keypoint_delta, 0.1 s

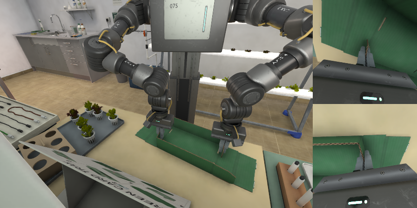R -1 505 493, 0 100 0, -93 0 37, 2. L 252 505 407, 0 100 0, -93 0 37, 2. Base. Camera 533, -2 55 83, 100 4 0

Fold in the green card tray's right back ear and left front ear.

R514502490490500496508500505 L481500515508500502491500493
